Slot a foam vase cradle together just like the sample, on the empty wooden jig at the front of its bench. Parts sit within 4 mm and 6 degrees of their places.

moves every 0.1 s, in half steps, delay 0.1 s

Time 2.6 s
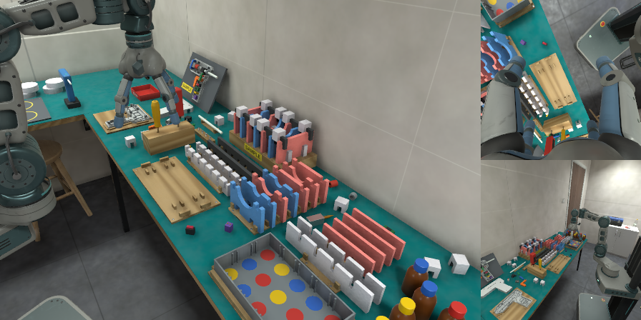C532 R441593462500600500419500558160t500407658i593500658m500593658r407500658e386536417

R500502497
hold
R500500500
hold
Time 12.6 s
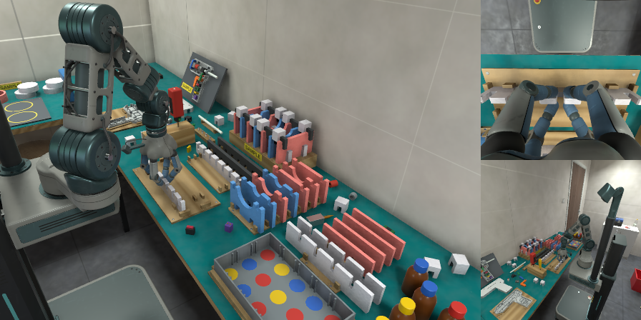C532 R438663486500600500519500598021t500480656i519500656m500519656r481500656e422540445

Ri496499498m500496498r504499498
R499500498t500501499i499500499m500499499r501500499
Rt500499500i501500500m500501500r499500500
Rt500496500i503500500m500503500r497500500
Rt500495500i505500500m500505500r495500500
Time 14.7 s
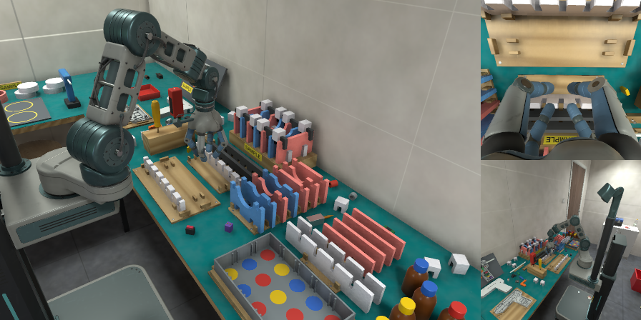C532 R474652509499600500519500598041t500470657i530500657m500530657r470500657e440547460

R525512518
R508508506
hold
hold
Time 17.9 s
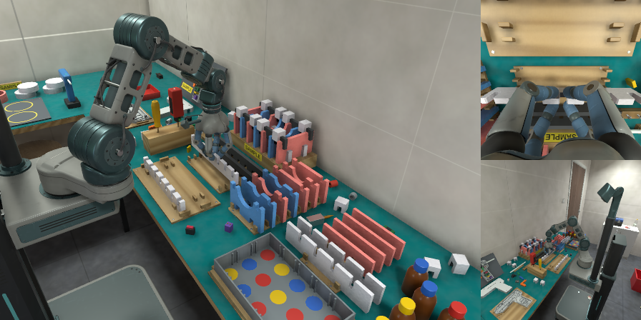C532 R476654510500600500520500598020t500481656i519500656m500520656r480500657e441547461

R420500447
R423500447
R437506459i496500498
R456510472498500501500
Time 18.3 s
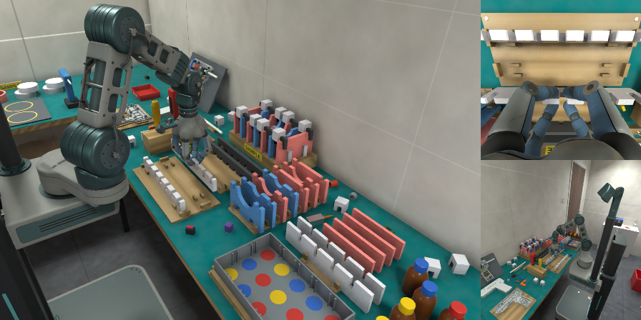C532 R459653499500600501520499598019t500481656i519500656m500520656r480500657e431541451

R479510487
R495506497
R500504500
hold
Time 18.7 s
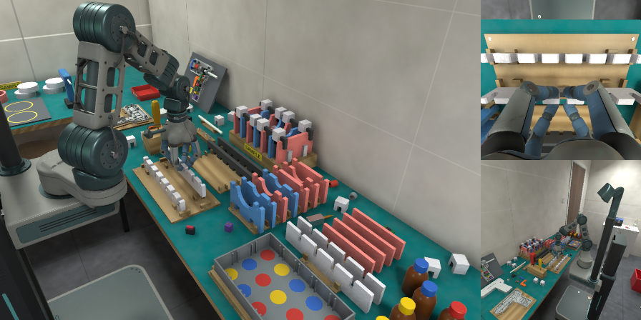C532 R453655495500600500520500598019t500481656i519500656m500520656r480500657e428540448

hold
hold
hold
R502512499499502498500
R502524496e503510510
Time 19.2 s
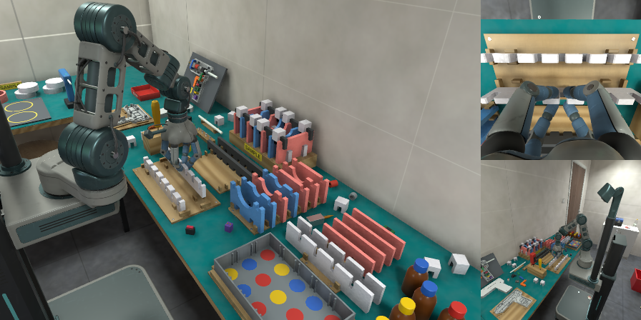C532 R453655495500600500520500598019t500481656i519500656m500520656r480500657e428541449

R500526497e505512512
R500522497e505512512
R500520500m501494497r508500496
R501518502m501494497
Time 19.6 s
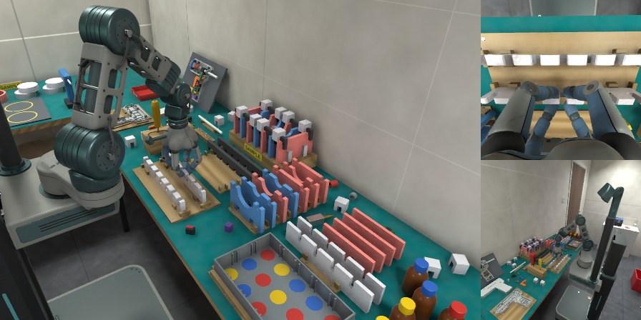C532 R453661494501600499521501598019t500481656i519500656m500520656r480500657e429543451

R500512500i496500499m501494498
Rm501495498r507500497
Rm502495498
Rm502495498
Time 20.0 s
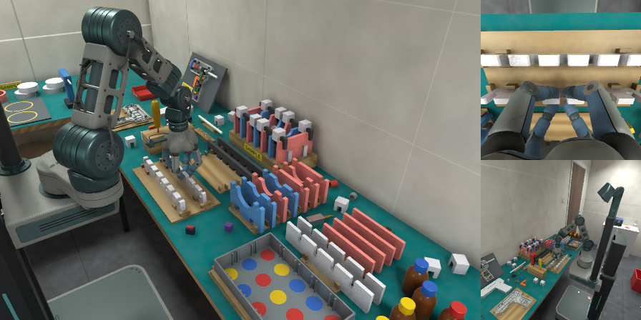C532 R453663494501600499521500598019t500481656i519500656m500519656r481500656e430544453

Rt500503499i497500499m501496499r505500498
Rt500501499i499500499m500499499r502500499
Rt500499500i501500500m500501500r499500500
Rt500497500i503500500m500503500r497500500
Rt500495500i505500500m500505500r495500500
Rt500490501i510500501m500510501r491500501
Rt500490501i510500501m500510501r490500501
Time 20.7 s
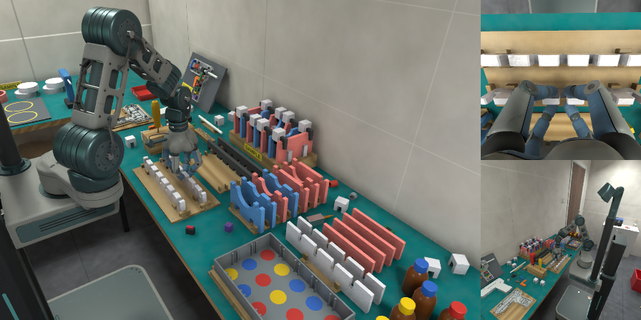C532 R453663494501600499521500598025t500478656i522500656m500522656r478500657e430544453

Rt500494501i506500501m500506501r494500501
R500496500r498500500
R500476500
R505458493m500499500
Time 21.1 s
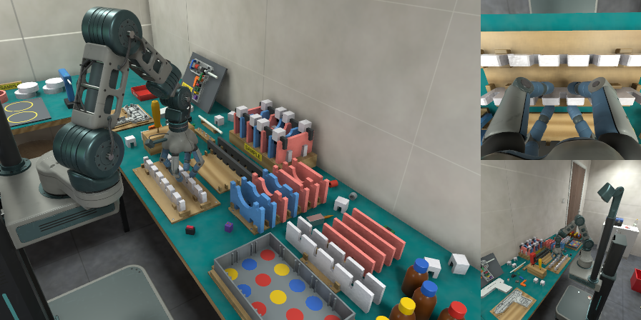C532 R453663494501600499521500598042t500470657i530500657m500531657r470500658e430543452

R520456465
R539466434
R549474415
R551480408
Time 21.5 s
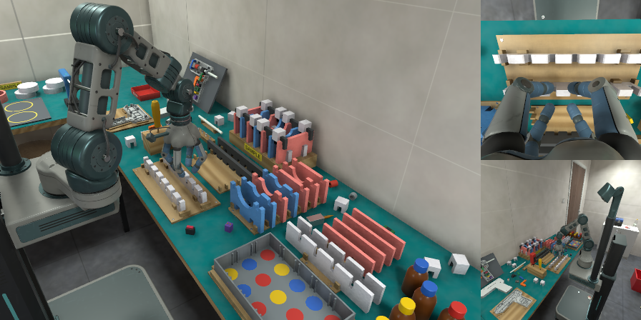C532 R458654487501600500521500598041t500470657i530500657m500530657r470500657e427540444

R554484409
R559484412
R567482418
R573482422
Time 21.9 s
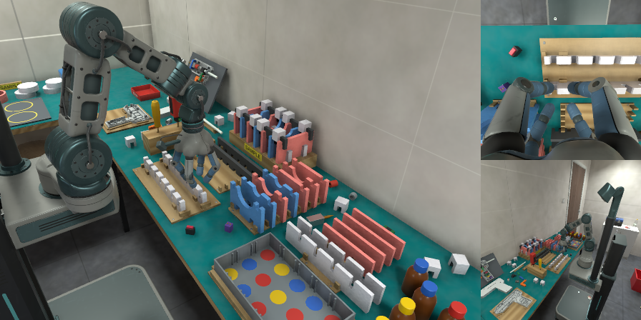C532 R469650468500600500521500598041t500470657i530500657m500530657r470500657e426539433

R579484429
R584484436500500500500
R591484443e544524487
R593484446
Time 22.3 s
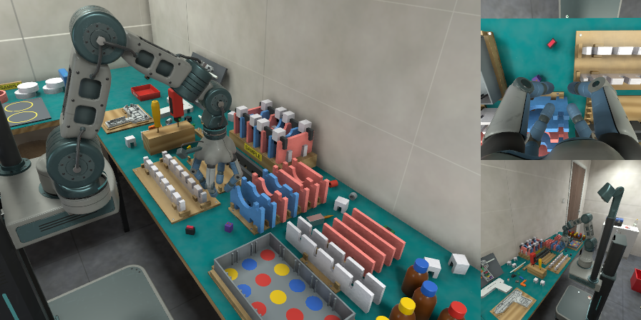C532 R486647452500600500520500598041t500470657i530500657m500530657r470500657e432540429

R594484451
R592486458
R574496464
R551504474
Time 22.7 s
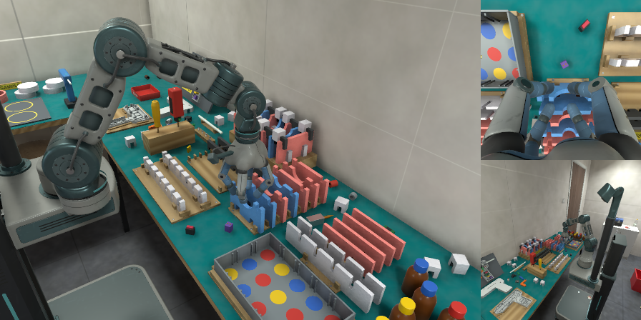C532 R506643442500600500520500598041t500470657i530500657m500530657r470500657e443546427

R525506490
R509506498
hold
hold
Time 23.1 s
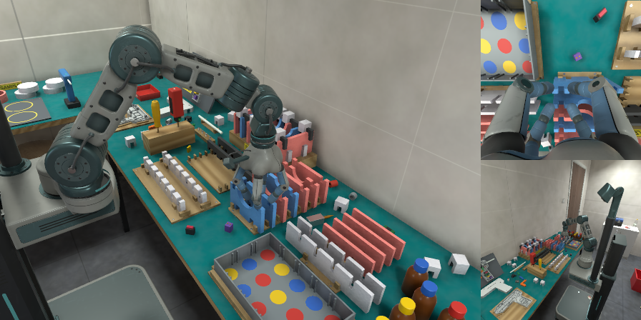C532 R513644438500600500520500598041t500470657i530500657m500530657r470500657e449549427

R498500501500498500500
hold
hold
R500516500
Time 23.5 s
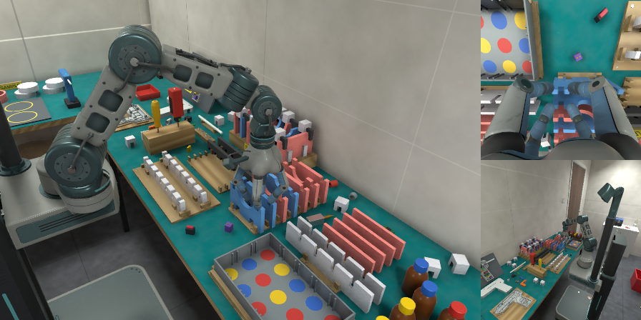C532 R513644438500600500520500598041t500470657i530500657m500530657r470500657e448549427

R500532500
R500536500
R500530500
R500520500
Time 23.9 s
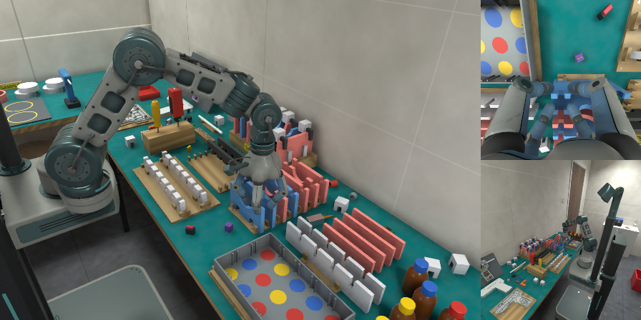C532 R513650438500600500520500598041t500470657i530500657m500530657r470500657e451550427

hold
R500502500
hold
hold
Rt500505500i495500500m500496500r505500500
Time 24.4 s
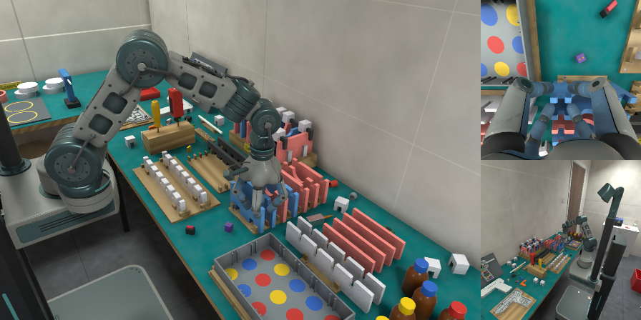C532 R513652438500600500520500598041t500470657i530500657m500530657r470500657e451551427

hold
Rt500505500m500496500
Rt500505500i495500500m500496500r505500500
Rt500505500i495500500m500496500r505500500
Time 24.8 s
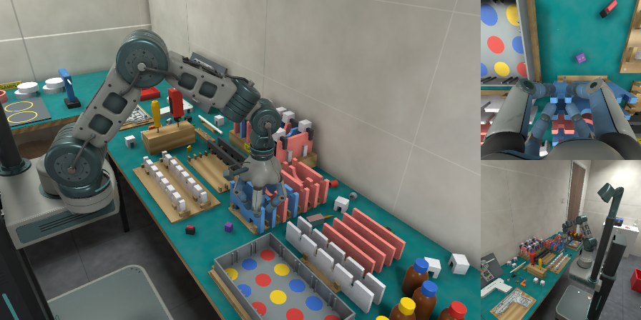C532 R513652438500600500520500598033t500474657i526500657m500526657r474500657e451551427

Rt500505500i495500500m500496500r505500500
Rt500505500i495500500m500496500r505500500
Rt500505500i495500500m500496500r505500500
Rt500500499i495500500m500496500r499500500
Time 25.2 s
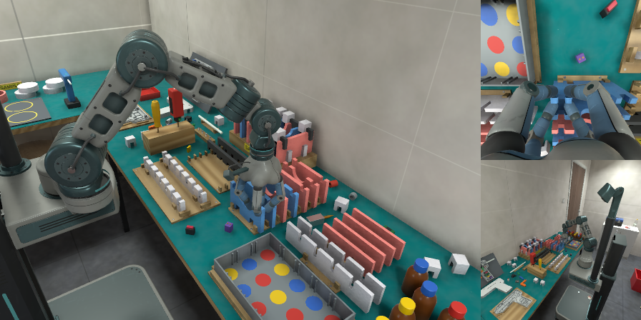C532 R513652438500600500520500598022t500480658i520500657m500522657r479500658e451551427

Rt500502499i499500499m500499499r502500499
Rt500505497i495500497m500495497r507500496
Rt500507497i492500496m500492496r512500495
R500486500i492500496
R500460500t500505498r509500496
